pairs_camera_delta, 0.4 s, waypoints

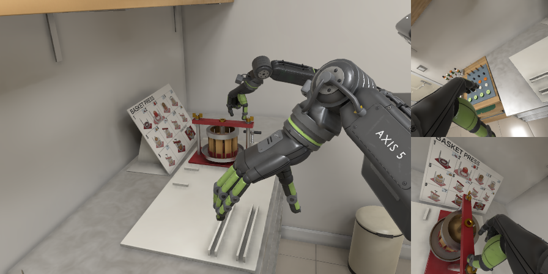R 126 -88 1282, 4 92 38, -68 -25 69, 33, tips 18 12 125, 15 76 125, 6 44 74, -10 40 66, -21 39 60. L 86 111 525, 4 92 39, 100 0 -10, 96, tips 15 12 123, 21 -106 124, 4 -106 125, -13 -107 122, -28 -104 102. Base. Camera 626, -4 -92 -39

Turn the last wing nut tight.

R: position x=+28 y=-6 z=+12 rotation rx=+0.1 ry=+0.0 rz=+0.1 grip=-10 thumb thumb_x=-1 thumb_y=+9 thumb_z=-1 index index_x=+0 index_y=+0 index_z=+0 middle middle_x=+0 middle_y=+0 middle_z=+0 ring ring_x=+0 ring_y=+0 ring_z=+0 little little_x=+1 little_y=+0 little_z=-1 | L: position x=+0 y=+0 z=+0 | base forward=+0 left=+0 turn_left=+0.0
